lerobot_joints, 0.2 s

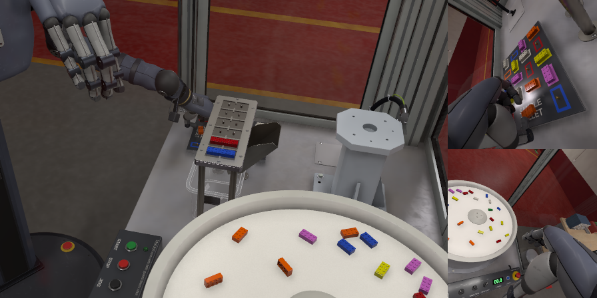R joints 118 10 -80 65 -102 94 -126, 611 -11 1379, 0 0 -100, 100 0 0, 96, tips 15 -12 123, 21 106 124, 4 106 125, -13 107 122, -28 104 102. L joints -37 12 37 103 -4 -52 29, 164 587 751, -25 19 -95, -61 -80 0, 13, tips 17 -27 107, 17 -67 108, 7 -44 74, -10 -40 66, -22 -39 60. Torso joints 783. Base. Camera 1146 -297 1721, -55 56 -62, 68 73 6
{"right_j1.pos": 118.0, "right_j2.pos": 10.3, "right_j3.pos": -79.8, "right_j4.pos": 65.2, "right_j5.pos": -101.6, "right_j6.pos": 94.0, "right_j7.pos": -126.2, "right_grip.pos": 100, "right_thumb_x.pos": 14.9, "right_thumb_y.pos": -12.0, "right_thumb_z.pos": 123.1, "right_index_x.pos": 21.1, "right_index_y.pos": 105.6, "right_index_z.pos": 124.2, "right_middle_x.pos": 4.0, "right_middle_y.pos": 106.3, "right_middle_z.pos": 125.3, "right_ring_x.pos": -12.5, "right_ring_y.pos": 106.7, "right_ring_z.pos": 121.6, "right_little_x.pos": -28.2, "right_little_y.pos": 104.3, "right_little_z.pos": 102.2, "left_j1.pos": -37.2, "left_j2.pos": 12.3, "left_j3.pos": 36.9, "left_j4.pos": 103.2, "left_j5.pos": -3.6, "left_j6.pos": -52.3, "left_j7.pos": 29.1, "left_grip.pos": 14, "left_thumb_x.pos": 17.0, "left_thumb_y.pos": -27.0, "left_thumb_z.pos": 106.7, "left_index_x.pos": 17.3, "left_index_y.pos": -66.7, "left_index_z.pos": 107.6, "left_middle_x.pos": 6.6, "left_middle_y.pos": -43.8, "left_middle_z.pos": 73.8, "left_ring_x.pos": -9.6, "left_ring_y.pos": -39.9, "left_ring_z.pos": 66.2, "left_little_x.pos": -21.5, "left_little_y.pos": -39.1, "left_little_z.pos": 59.8, "t1.pos": 782.9, "forward.pos": 0.0, "left.pos": 0.0, "turn_left.pos": 0.0}

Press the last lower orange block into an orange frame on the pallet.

{"right_j1.pos": 118.0, "right_j2.pos": 10.3, "right_j3.pos": -79.8, "right_j4.pos": 65.3, "right_j5.pos": -101.6, "right_j6.pos": 94.0, "right_j7.pos": -126.3, "right_grip.pos": 100, "right_thumb_x.pos": 14.9, "right_thumb_y.pos": -12.0, "right_thumb_z.pos": 123.1, "right_index_x.pos": 21.1, "right_index_y.pos": 105.6, "right_index_z.pos": 124.3, "right_middle_x.pos": 3.9, "right_middle_y.pos": 106.3, "right_middle_z.pos": 125.3, "right_ring_x.pos": -12.6, "right_ring_y.pos": 106.7, "right_ring_z.pos": 121.6, "right_little_x.pos": -28.2, "right_little_y.pos": 104.3, "right_little_z.pos": 102.2, "left_j1.pos": -36.5, "left_j2.pos": 12.0, "left_j3.pos": 36.5, "left_j4.pos": 101.2, "left_j5.pos": -4.5, "left_j6.pos": -50.8, "left_j7.pos": 29.2, "left_grip.pos": 14, "left_thumb_x.pos": 17.0, "left_thumb_y.pos": -27.1, "left_thumb_z.pos": 106.7, "left_index_x.pos": 17.3, "left_index_y.pos": -66.7, "left_index_z.pos": 107.6, "left_middle_x.pos": 6.6, "left_middle_y.pos": -43.9, "left_middle_z.pos": 73.4, "left_ring_x.pos": -10.2, "left_ring_y.pos": -40.1, "left_ring_z.pos": 65.5, "left_little_x.pos": -21.1, "left_little_y.pos": -39.3, "left_little_z.pos": 58.9, "t1.pos": 782.9, "forward.pos": 0.0, "left.pos": 0.0, "turn_left.pos": 0.0}
